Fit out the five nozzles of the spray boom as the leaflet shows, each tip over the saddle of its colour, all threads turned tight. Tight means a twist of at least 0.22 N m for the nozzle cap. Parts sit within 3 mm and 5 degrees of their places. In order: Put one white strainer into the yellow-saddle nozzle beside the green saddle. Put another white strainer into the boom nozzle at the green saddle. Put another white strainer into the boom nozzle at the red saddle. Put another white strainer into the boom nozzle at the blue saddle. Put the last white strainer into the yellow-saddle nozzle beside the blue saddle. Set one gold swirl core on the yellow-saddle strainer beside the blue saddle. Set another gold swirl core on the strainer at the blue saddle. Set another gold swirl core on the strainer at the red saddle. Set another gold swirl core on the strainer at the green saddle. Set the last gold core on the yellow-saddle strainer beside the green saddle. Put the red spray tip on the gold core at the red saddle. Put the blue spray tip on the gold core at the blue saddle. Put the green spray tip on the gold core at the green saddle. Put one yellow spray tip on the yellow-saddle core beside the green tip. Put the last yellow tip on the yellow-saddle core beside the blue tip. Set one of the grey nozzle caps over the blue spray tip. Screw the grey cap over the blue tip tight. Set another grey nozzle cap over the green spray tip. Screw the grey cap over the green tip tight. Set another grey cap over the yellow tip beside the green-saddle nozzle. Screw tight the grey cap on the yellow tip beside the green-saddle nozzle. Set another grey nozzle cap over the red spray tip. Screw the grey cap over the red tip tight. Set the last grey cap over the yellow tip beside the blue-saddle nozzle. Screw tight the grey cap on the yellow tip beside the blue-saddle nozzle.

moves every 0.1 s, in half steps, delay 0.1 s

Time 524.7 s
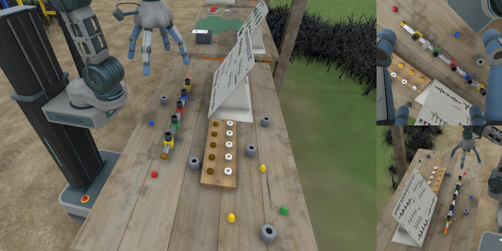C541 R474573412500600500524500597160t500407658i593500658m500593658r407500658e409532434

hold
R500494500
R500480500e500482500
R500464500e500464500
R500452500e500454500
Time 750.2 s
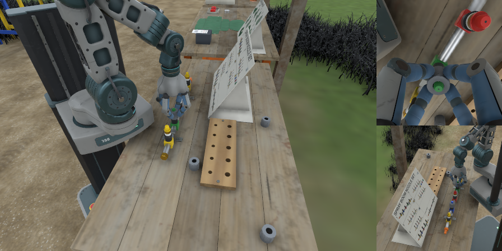C541 R483628413500600501587500450027t500477657i521500657m500523657r475500656e439518377

R497500494500612500500i481501491m501478489r519501492e504496493
R497498494500614500500t500514493i481501490m501478489r519501491e499500496
R497500494500614500500i482501491m502478489r519501491e500500497
R497500497499614501500i481501490m502479489r519501491e494504500
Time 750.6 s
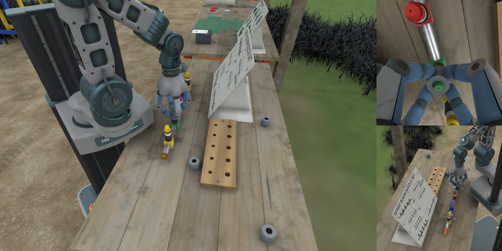C541 R483628413500600500514500401027t500477657i521500657m500522657r475500657e439518377

R496498496500612500500i482501491m502478489r519501491e500500497
R497500497499604501500i481501491m502479489r519501491e496502501
R497498497500568500500i482501491m502478489r519501491e501498499
R499500499499528501500i482501491m502479489r519501491
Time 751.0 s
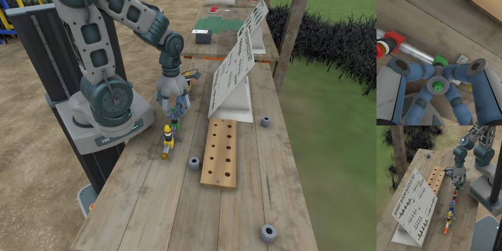C541 R483628413500600500448500414027t500477657i521500657m500522657r475500657e439518377

Ri482501491m502478489r519501491e493504498
R499500499500500500500i482501491m502478489r519501491e490506501
Ri482501491m502478489r519501491e496500496
Ri482501491m502478489r519501491e492504500
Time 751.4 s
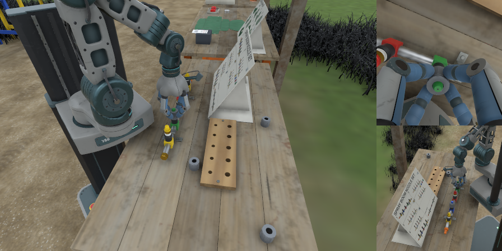C541 R483628413500600500446500416027t500477656i521500657m500523657r475500657e439518377

Ri482501491m502478489r520501491e503498500
Ri482501491m502479489r520501490e494502500
Ri482501491m502478488r520501490e501496499
R497500500i482501491m502479488r520501490e494502500
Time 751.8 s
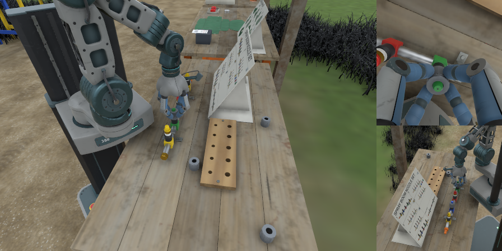C541 R483628413500600500446500416027t500476656i521500657m500522657r475500657e439518377

Ri482501491m502478488r519501491e500498497
Ri482501491m502479489r519501491e493504501
Ri482501491m502478489r519501491e501498499
Ri482501491m503479489r519501491e493504501
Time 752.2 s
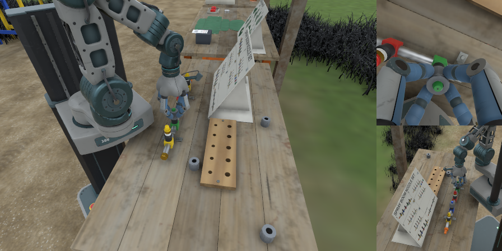C541 R483628413500600500446500416027t500477656i521500657m500523657r475500657e439518377

Ri482501491m503478488r520501491e501498499
Rm503479489r520501491e493504501
Ri482501491m503478488r520501490e501498499
Ri482501491m503478488r520501490e494504500
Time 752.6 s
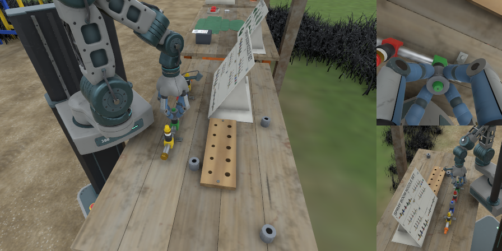C541 R483628413500600500446500416027t500477656i521500657m500523657r475500657e439518377

Ri482501491m503478488r520501490e500498497
Rm503478489r519501491e493504501
Rm503478489r519501491e501498499
Ri483501492m503478489r519501491e493504501
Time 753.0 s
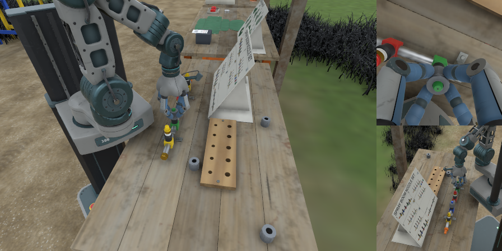C541 R483628413500600500446500416027t500477656i521500657m500523657r475500657e439518377

Ri483501491m503478488r520501490e501498499
Ri482501491m503478488r520501490e493504501
Ri482501491m503478488r519501490e501498499
Rm503478489r519501491
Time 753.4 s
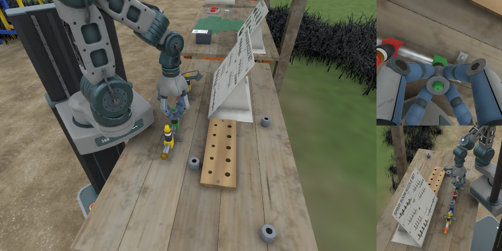C541 R483628413500600500446500416027t500477656i521500657m500522657r475500657e439518377

Ri482501491m503478488
Rt500507497i491500496m502489495r510500496
Rt500501500i499500500m500501500r499500500
Rt500498500i502500500m500502500r498500500
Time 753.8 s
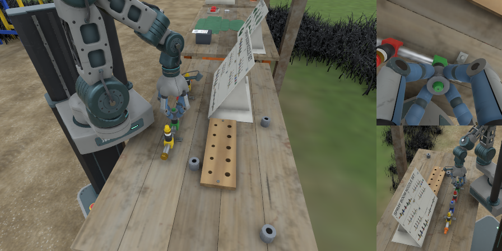C541 R483628413500600500446500416028t500476657i522500657m500523657r475500657e439517377

Rt500497500i504500500m500504500r496500500
hold
R499500499r499500500
hold
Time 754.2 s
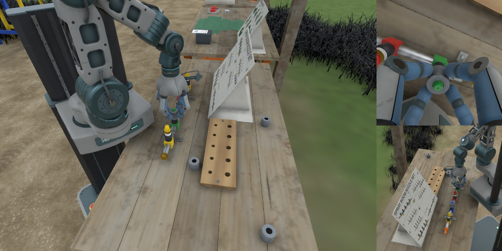C541 R483628413500600500446500416035t500473657i526500657m500527657r471500657e439517377

hold
R500500500500476500500r501500500
R500500500500434500500
R500500500500400500500
R500500500500388500500
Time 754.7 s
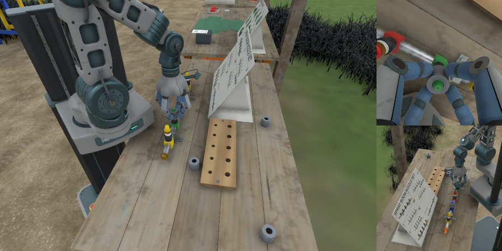C541 R483628413500600500474500403036t500472657i526500657m500527657r472500657e439517377

R500500500500388500500
R500500500500388500500
R500500500500386500500
R499500499500386500500
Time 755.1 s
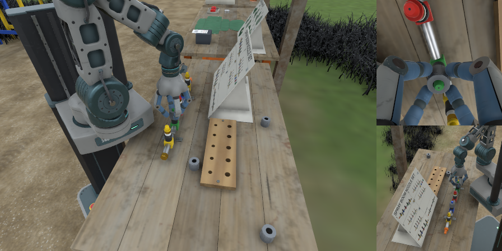C541 R483628413500600500552500414036t500472657i526500657m500527657r472500657e439517377

R499498499500388500500
R500498500499388501500
R500500500499388501500i498500500
R500502500500388500500i498500499
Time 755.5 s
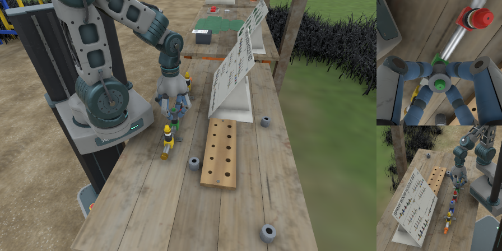C541 R483627413500600500598500478036t500472657i527500657m500527657r472500657e439517377

R499500499501388501500
R499500499500386500500i498500499
R500500500500386500500
R500500500500388500500i497500499
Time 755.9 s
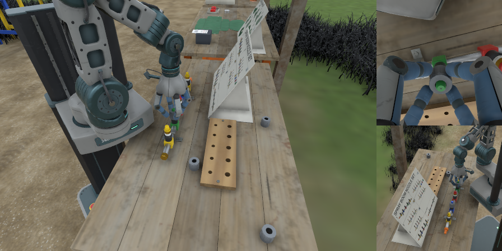C541 R483628413500600500583500555036t500472657i527500657m500527657r472500657e439517377

R500500500500388500500
R500500500500388500500
R500498500500388500500i498500499
R501498499500388500500
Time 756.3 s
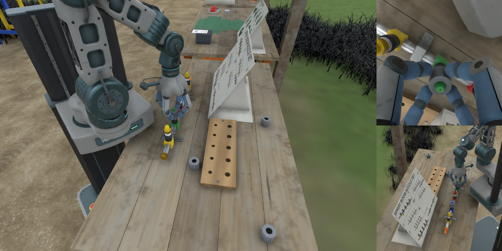C541 R483628413500600500518500598036t500472657i525500657m500528657r472500657e439517377

R500500500500386500500
R500500500499386499500
R500500500499388499500
R500500500500388500500i501500501
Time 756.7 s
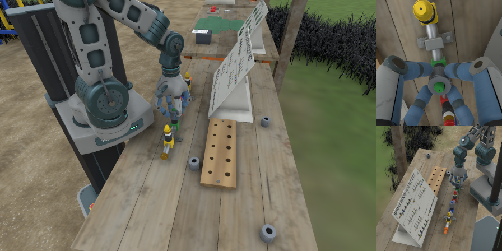C541 R483628413500600500441500581036t500472657i525500656m500528657r472500657e439517377

R500500500500388500500
R500500500500386500500i503500501m500501500
R500500500500386500500t500499500i503500500r499500500
R500500500500388500500i503500500
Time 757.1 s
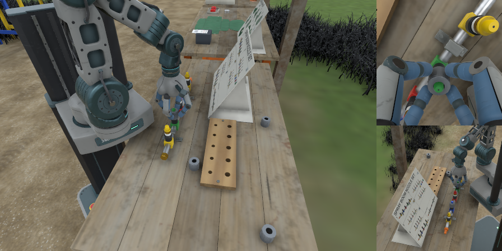C541 R483628413500600500401500513036t500472657i526500657m500528657r472500657e439517377

R500500500500412500500m500501500
R499500499500454500500
Rt500499500i501500500m500501500r499500500
hold
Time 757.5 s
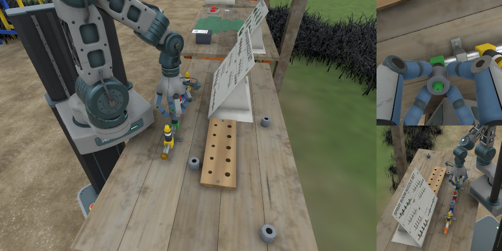C541 R483628413500600500407500464038t500472657i529500657m500529657r471500657e439517377

hold
Rt500504500i496500500m500495500r504500500
hold
Rm500495500r504500500
Rt500499500i496500500m500495500r499500500
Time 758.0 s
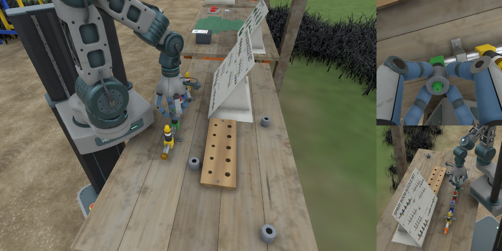C541 R483628413500600500407500464033t500474657i526500657m500525658r473500657e439517377

Ri496500500m500495500
Ri496500500m500499500
Ri496500500
Rt500503499i496500498m500493497r505500498
Rt500508497i489500494m500485493r513500495
Rm500486494
R501498501500506500500t500507497i488500494m500485493r513500495
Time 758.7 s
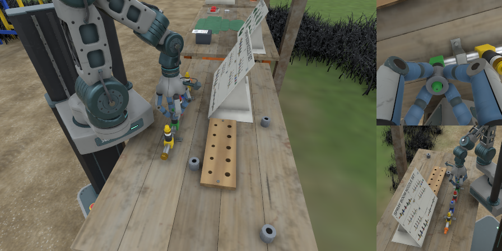C541 R483628412500600500407500464028t500474656i521500656m500522657r474500657e439517377

R501498501500544500500t500507497i487500494m500484493r514500494
R501498501500586500500
R501498501501608499500t500509496i485500493m500482491r516500493
R501498501501614499500t500510496i483500492m500480490r518500492
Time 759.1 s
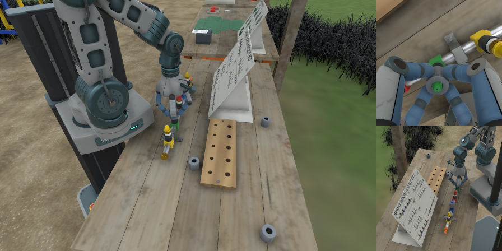C541 R482628413500600500401500513028t500475656i521500656m500522657r474500657e439517377

R503498500499614499500t500511495i481500490m500478488r520500490e496504501
R503498500499614499500r520500491
R504498499500616500500
R504498499500616500500m500478489r519500491
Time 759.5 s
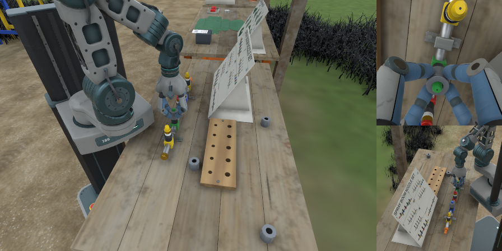C541 R482628413500600500440500580027t500475656i521500656m500522657r474500657e438518377

R506498497500614500500
R504498496499614499500
R504498496499616499500
R504498496499616501500
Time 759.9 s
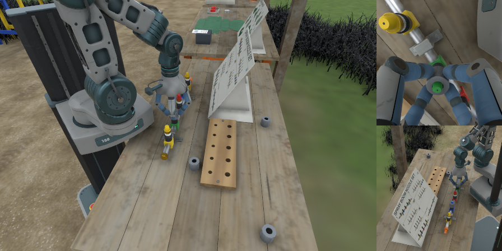C541 R482628413500600500516500599027t500475656i521500656m500522657r475500657e439518377

R504498493500616500500
R503498492499614499500
R502498493497614500500
R502498493499616501500
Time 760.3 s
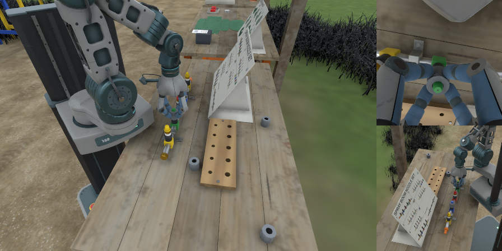C541 R483628414500600500576499565027t500475656i521500656m500522657r475500656e439518377

R500498492500616500500
R500498492500614500500e504496493
R497498491499614501500i481501490m501478488r519501491e497502497
R497498491500616500500e500498497
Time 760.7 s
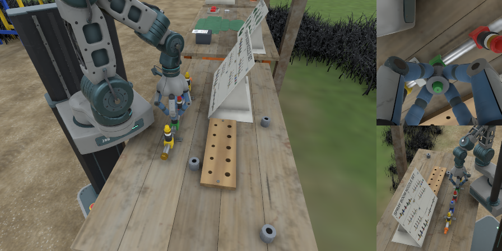C541 R483628413501600501598500480027t500475656i522500657m500522657r475500656e440518377

R497500494499616501500i480501490m501478489e493504498
R496498493500614500500i481501491m501478489r519501491e500498497
R496500496499614501500m502478488r518501491e493504498
R496498496500614500500i481501490m502478488r519501491e500498497
